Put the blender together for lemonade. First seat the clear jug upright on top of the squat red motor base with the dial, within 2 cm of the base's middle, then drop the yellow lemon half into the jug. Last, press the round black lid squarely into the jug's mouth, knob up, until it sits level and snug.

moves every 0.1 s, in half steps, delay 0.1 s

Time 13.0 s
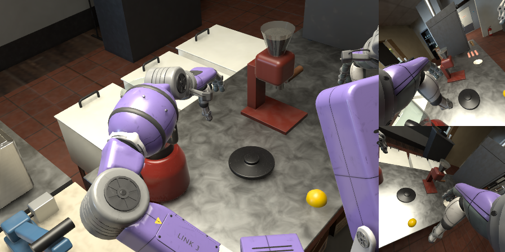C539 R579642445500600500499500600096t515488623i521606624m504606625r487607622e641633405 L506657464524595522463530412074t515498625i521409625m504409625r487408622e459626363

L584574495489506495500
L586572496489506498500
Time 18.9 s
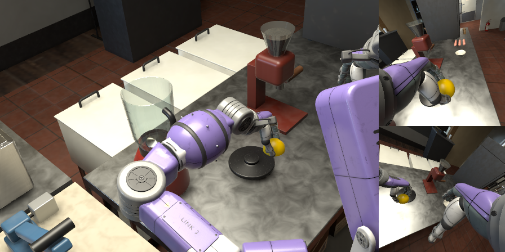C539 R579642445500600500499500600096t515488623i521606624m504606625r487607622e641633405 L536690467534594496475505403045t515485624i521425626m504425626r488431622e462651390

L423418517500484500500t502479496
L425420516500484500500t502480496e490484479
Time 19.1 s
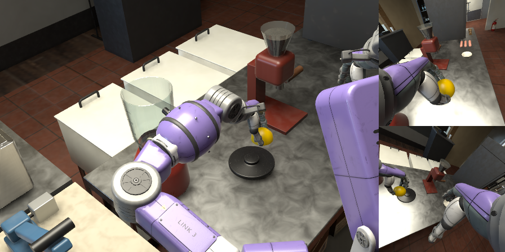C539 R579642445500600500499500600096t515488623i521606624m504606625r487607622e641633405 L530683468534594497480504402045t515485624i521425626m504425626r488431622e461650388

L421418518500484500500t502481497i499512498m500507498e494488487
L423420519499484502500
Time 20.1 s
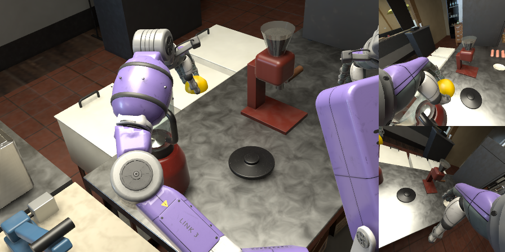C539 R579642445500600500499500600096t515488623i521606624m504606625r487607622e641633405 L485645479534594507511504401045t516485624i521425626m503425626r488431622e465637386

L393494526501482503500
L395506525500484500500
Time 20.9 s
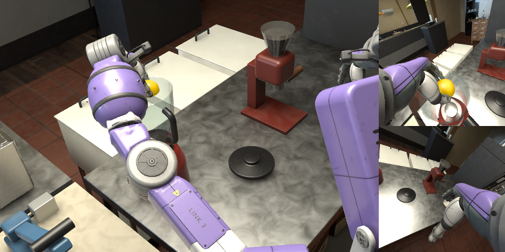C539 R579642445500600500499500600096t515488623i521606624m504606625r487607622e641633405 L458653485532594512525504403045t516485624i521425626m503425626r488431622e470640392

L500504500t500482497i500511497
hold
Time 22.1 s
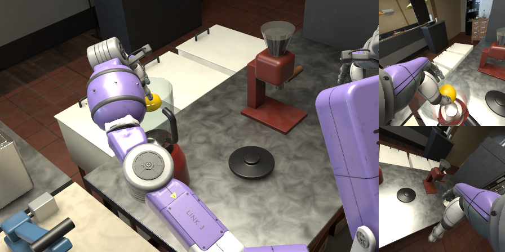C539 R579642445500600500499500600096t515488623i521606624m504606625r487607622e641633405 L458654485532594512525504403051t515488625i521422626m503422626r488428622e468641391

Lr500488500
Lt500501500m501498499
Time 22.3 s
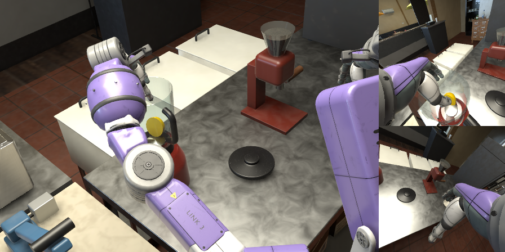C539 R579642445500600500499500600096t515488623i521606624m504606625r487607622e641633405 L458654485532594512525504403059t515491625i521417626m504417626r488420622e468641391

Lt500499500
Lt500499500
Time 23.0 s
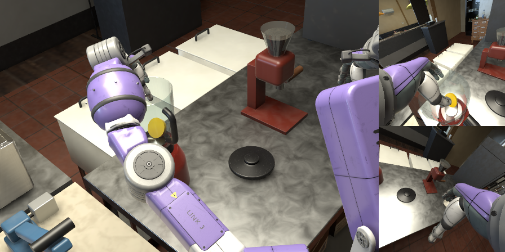C539 R579642445500600500499500600096t515488623i521606624m504606625r487607622e641633405 L458651485532594512524504403063t515492625i521414626m504414625r488413622e472639394

L575470513502506501500
L599482516501506498500
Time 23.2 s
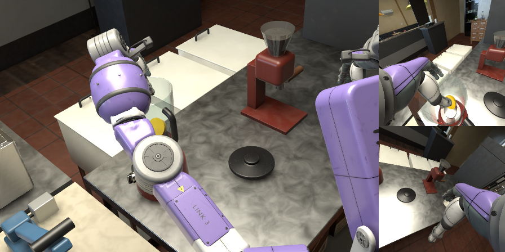C539 R579642445500600500499500600096t515488623i521606624m504606625r487607622e641633405 L464648486532594512523505403065t515493625i521413626m504413625r488412622e473637393

L608496517501506498500
L612510518501506498500e496506500
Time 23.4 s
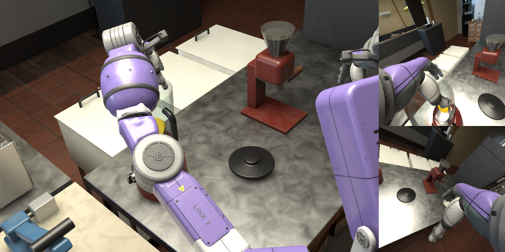C539 R579642445500600500499500600096t515488623i521606624m504606625r487607622e641633405 L474646488533594512521505402065t515493625i521413626m504413625r488412622e473637393

L611524517503506499500e495510504
L599548516501506498500e494516506
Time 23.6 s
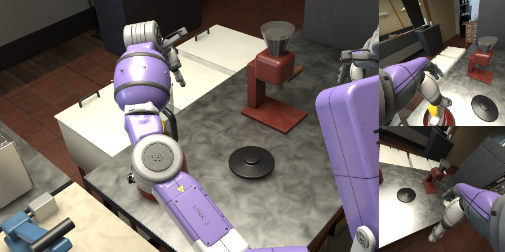C539 R579642445500600500499500600096t515488623i521606624m504606625r487607622e641633405 L483647489533594512519505402065t515493625i521413626m504413625r488412622e473637393

L584568514501506498500e488526504
L571588512501506498500
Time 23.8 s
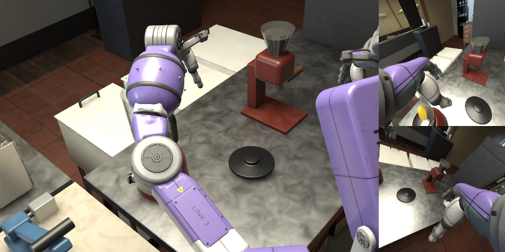C539 R579642445500600500499500600096t515488623i521606624m504606625r487607622e641633405 L496653491533594511517506402065t515493625i521413626m504413625r488412622e472640394

L558598509501506498500
L554604509501506498500
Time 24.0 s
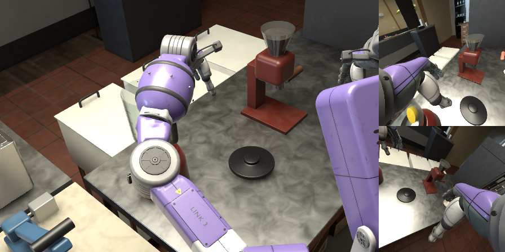C539 R579642445500600500499500600096t515488623i521606624m504606625r487607622e641633405 L501660492534594511515506401065t515493625i521413626m504413625r488412622e471642394

L554602509503506499500
L553604510502506501500
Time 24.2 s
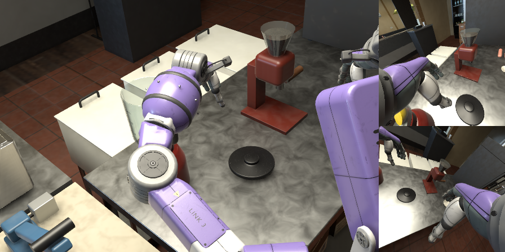C539 R579642445500600500499500600096t515488623i521606624m504606625r487607622e641633405 L507670493534593511513507401065t515493625i521413626m504413625r488412622e469645394

L551602509500506500500
L551602509501506498500e507540522
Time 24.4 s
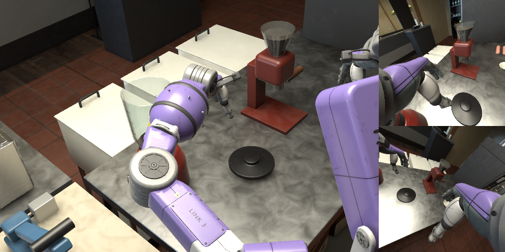C539 R579642445500600500499500600096t515488623i521606624m504606625r487607622e641633405 L513681494534593511511507401065t515493625i521413626m504413625r488412622e469648396

L551604509501506498500
L548604507501506498500
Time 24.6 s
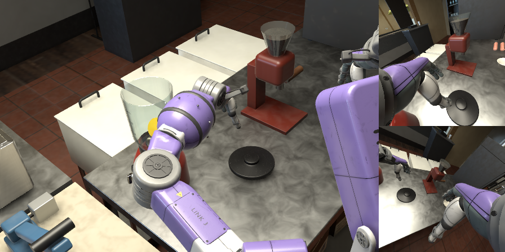C539 R579642445500600500499500600096t515488623i521606624m504606625r487607622e641633405 L518692495534593510509507401065t515493625i521413626m504413625r488412622e470652398

L543608507503506499500
L537606505
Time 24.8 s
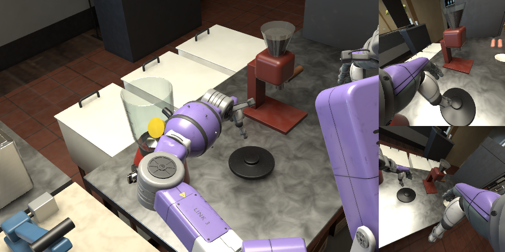C539 R579642445500600500499500600096t515488623i521606624m504606625r487607622e641633405 L523702496535593510507508401065t515493625i521413626m504413625r488412622e472656400

L530596505500504500500
L521574504500504500500
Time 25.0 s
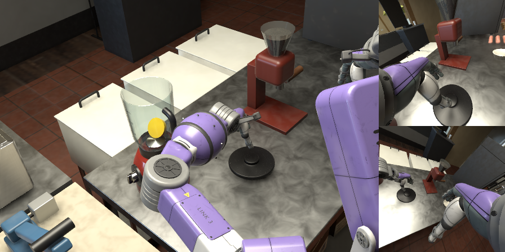C539 R579642445500600500499500600096t515488623i521606624m504606625r487607622e641633405 L528716496535593510505509400065t515493625i521413626m504413625r488412622e475662404

L511548502e508530510
L504524500e502518504
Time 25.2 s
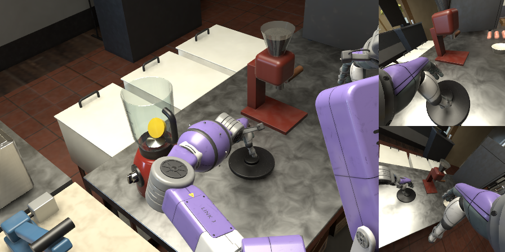C539 R579642445500600500499500600096t515488623i521606624m504606625r487607622e641634405 L530722497535593509503508400065t515493625i521413626m504413625r488412622e475663405

L500512500
hold
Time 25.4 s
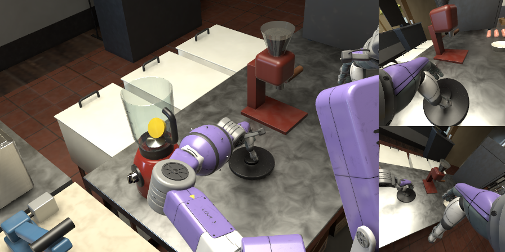C539 R579642445500600500499500600096t515488623i521606624m504606625r487607622e641633405 L530725497535593509503508400065t515493625i521413626m504413625r488412622e476666405

hold
L500500500
hold
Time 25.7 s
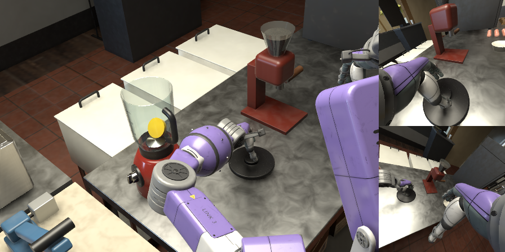C539 R579642445500600500499500600096t515488623i521606624m504606625r487607622e641633405 L530725497535593509503509400065t515493625i521413626m504413625r488412622e476666405

L500502500
L500518500
L500534500
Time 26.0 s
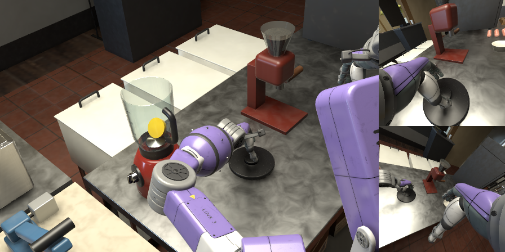C539 R579642445500600500499500600096t515488623i521606624m504606625r487607622e641633405 L530726497535593509503509400065t515493625i521413626m504413625r488412622e476666405

L500544500
L500540500
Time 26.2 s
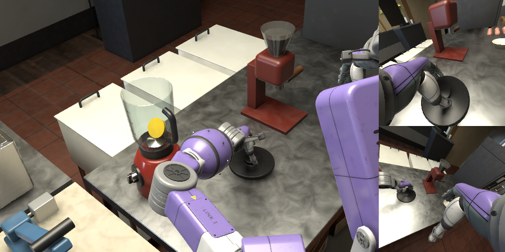C539 R579642445500600500499500600096t515488623i521606624m504606625r487607622e641633405 L530730497535593509503508400065t515493625i521413626m504413625r488412622e476667405

L500524500
L500508500
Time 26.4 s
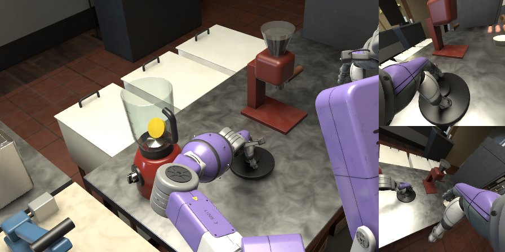C539 R579642445500600500499500600096t515488623i521606624m504606625r487607622e641633405 L530733497535593509503509400066t515494625i521413626m504413625r488412622e477669406

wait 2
Lt500495500i500505500m500506500r500505500
Lt500489500i500511500m500511500r500511500
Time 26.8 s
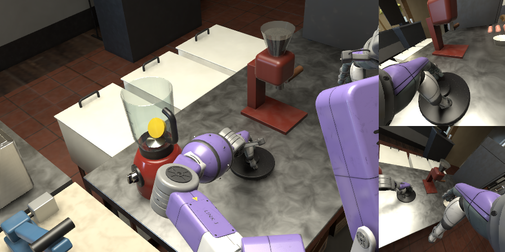C539 R579642445500600500499500600096t515488623i521606624m504606625r487607622e641633405 L530733497535593509503508400065t515494625i521413626m504413625r488412622e477669406

Lt500488500i500511500m500512500r500511500
Lt499489500i500512500m500512500r500512500
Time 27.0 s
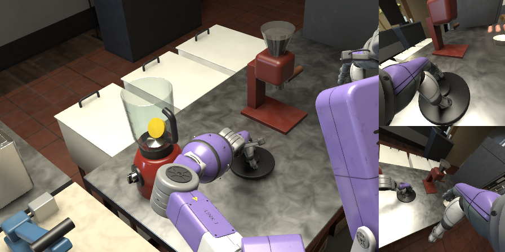C539 R579642445500600500499500600096t515488623i521606624m504606625r487607622e641634405 L530734497535593509503508400057t516490625i521418626m504419625r488417622e477669406

Lt499499500i500506500m500501500r499510500
Lt500501500m500501500r499506500
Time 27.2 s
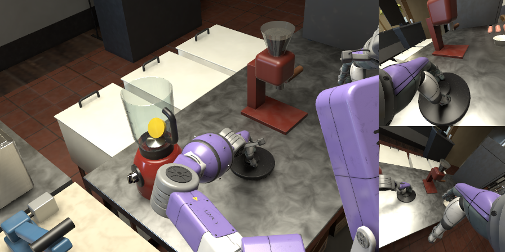C539 R579642445500600500499500600096t515488623i521606624m504606625r487607622e641634405 L530733497535593510503509400045t515485625i521426626m504425626r488424622e477669406

Lt501487498i499506499m500504499r499504500
Lt502472494i499513497m500509498r500502500
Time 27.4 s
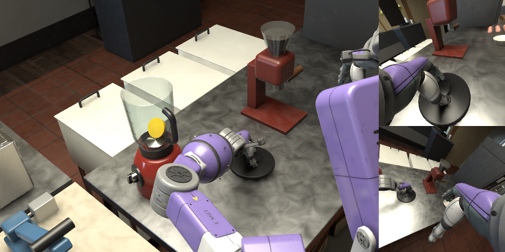C539 R579642445500600500499500600096t515488623i521606624m504606625r487607622e641634405 L530733497535593510503509400044t515486625i521427626m504425626r488427622e477669406

Lt503463489i499519494m500511496
Lr500503500
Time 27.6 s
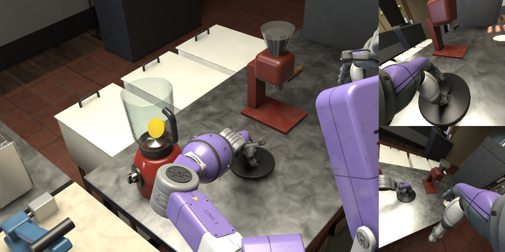C539 R579642445500600500499500600096t515488623i521606624m504606625r487607622e641634405 L530733497535593510503510401042t516484624i521428625m504425625r488427622e477669406

L500496500t502463489i499521494m501514496r500506500
L498480499m501515496
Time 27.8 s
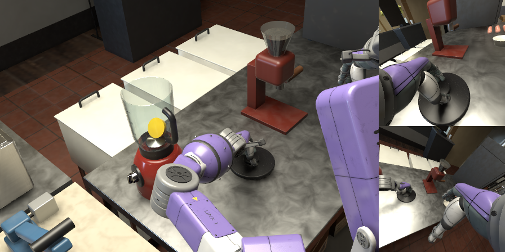C539 R579642445500600500499500600096t515488623i521606624m504606625r487607622e641634405 L530733497535593510503510401041t516483624i521429625m503425625r488427622e477669406

L496454500498498499500t502465489i499517495r500505499
L494422498500496500500t502468491i500515496r500506498
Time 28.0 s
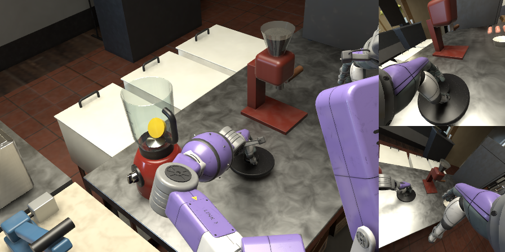C539 R579642445500600500499500600096t515488623i521606624m504606625r487607622e641634405 L530731497535593510504509400039t516482624i521432625m503424626r487430622e477669406

L488400497500496500500t501471492i500513497
L482394495500496500500t500472493i500512497m501515496r500504499e483458482
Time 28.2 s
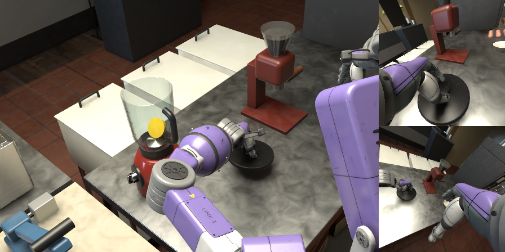C539 R579642445500600500499500600096t515488623i521606624m504606625r487607622e641634405 L529722497535593511505509401039t517482624i521432625m503424626r487431622e475665405

L474392495498496499500t499474494i499510497m501514496r500502499e483462482
L470392495498496499500t499476494i499509497
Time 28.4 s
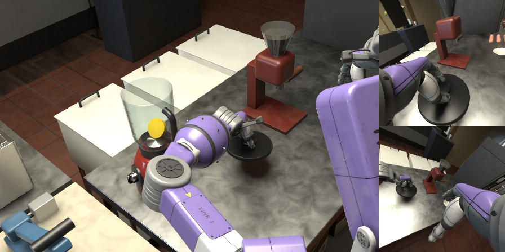C539 R579642445500600500499500600096t515488623i521606624m504606625r487607622e641633405 L527711496535593511507509401039t517482624i522432625m503424626r487432621e474660403

L468392494500496500500t499478495i499508498m501513496r501502500
L468390494500496500500t499479495r501501500
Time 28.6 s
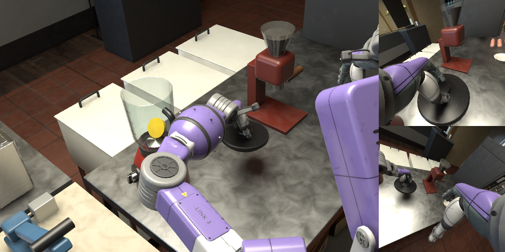C539 R579642445500600500499500600096t515488623i521606624m504606625r487607622e641634405 L524700496535593511508509401039t517482624i521432625m503424626r487431621e472656401

L468394494500496500500t498478495
L470396495500496500500t498477495i499509498r500502499
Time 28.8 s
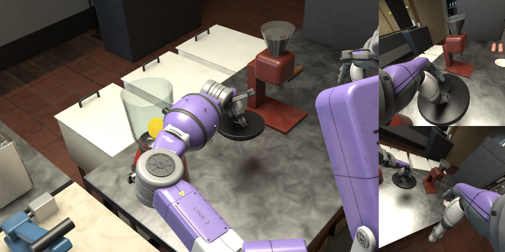C539 R579642445500600500499500600096t515488623i521606624m504606625r487607622e641633405 L521689495535593512510509401039t516482624i521432625m503424626r488431622e471652399

L470394495500496500500t499476494
L470392495499496502500t499475494m501514496
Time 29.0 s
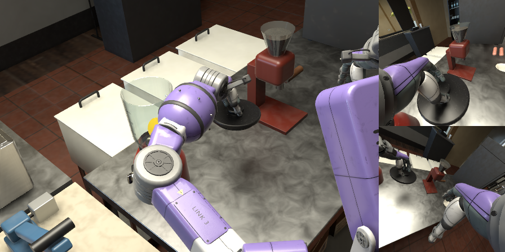C539 R579642445500600500499500600096t515488623i521606624m504606625r487607622e641633405 L517678495535593512511509401039t516482624i521432625m503424626r487431621e471648397

L470394495499496502500e515470495
L470394495500496500500i500510497
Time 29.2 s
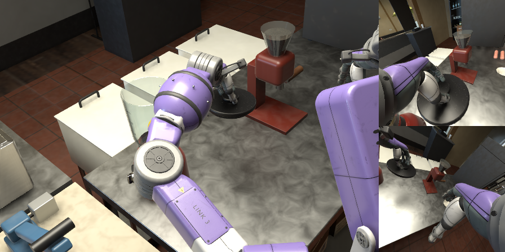C539 R579642445500600500499500600096t515488623i521606624m504606625r487607622e641633405 L514664494534593513513509401039t516482624i521432625m503424626r487431621e473642396

L462396492500494500500
L456400491
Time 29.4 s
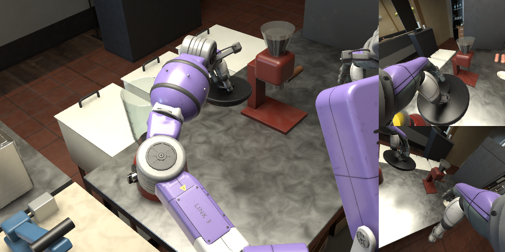C539 R579642445500600500499500600096t515488623i521606624m504606625r487607622e641633405 L511656493535593513514509401039t515482624i521432625m503424626r487431621e474641396

L438414489500494500500
L420434487500494500500
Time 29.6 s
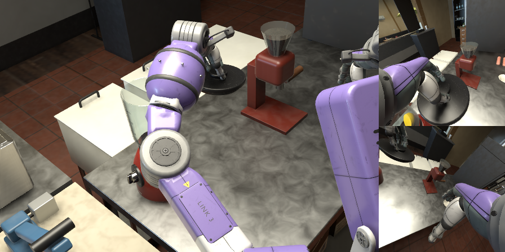C539 R579642445500600500499500600096t515488623i521606624m504606625r487607622e641633405 L506646492534593514516509402039t515482624i522432625m503424626r487431621e476636396

L403458485500494500500
L395478482502496501500
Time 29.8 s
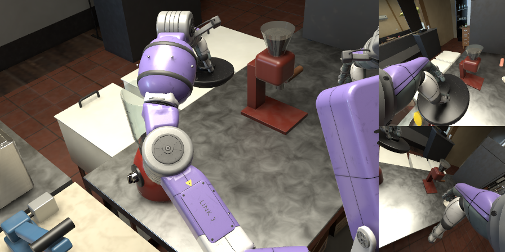C539 R579642445500600500499500600096t515488623i521606624m504606625r487607622e641633405 L497640491534593514518508402039t515482624i522432625m503424626r487431621e478634395

L392496480501496503500
L392502480500494500500m502515495r500502500
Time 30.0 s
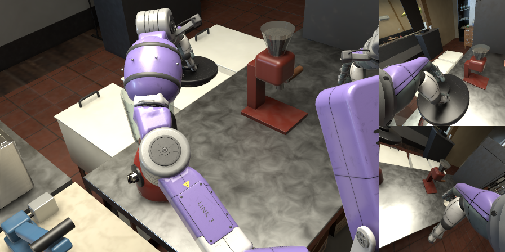C539 R579642445500600500499500600096t515488623i521606624m504606625r487607622e641633405 L486638489534593515519509402039t515482624i522432625m503424626r487431621e477633394

L397504483500494500500
L399510482
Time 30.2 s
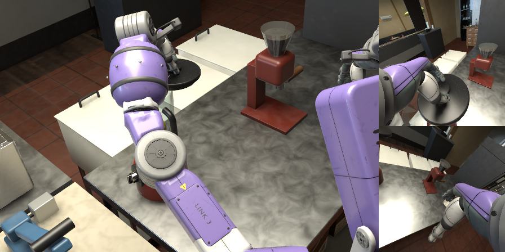C539 R579642445500600500499500600096t515488623i521606624m504606625r487607622e641633405 L475639487534593516521509403039t515482624i522432625m504424626r487431621e475634393

L419512486499498502500
L444514490499498502500
